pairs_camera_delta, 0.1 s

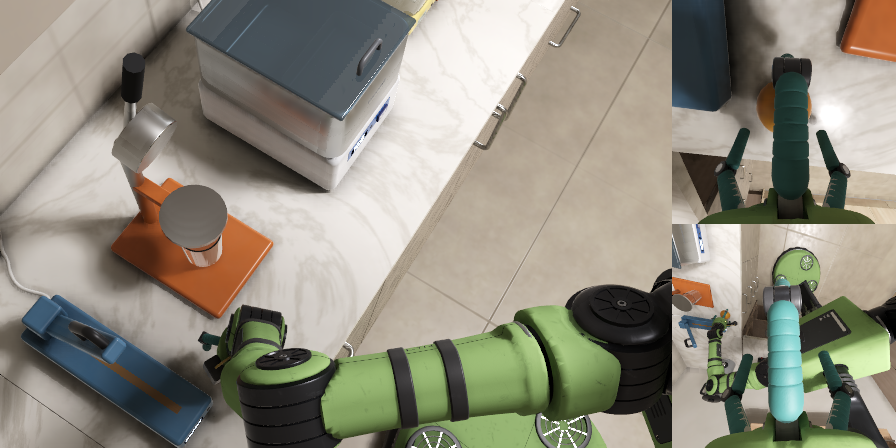R 408 -172 677, -7 40 91, 97 -18 15, 102. L -148 218 1168, -21 35 91, -6 -94 34, 102. Camera 1184, 7 -40 -91

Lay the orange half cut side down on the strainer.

R: position x=+1 y=+1 z=+0 | L: position x=+0 y=+1 z=+2 rotation rx=+0.0 ry=-0.1 rz=+0.1
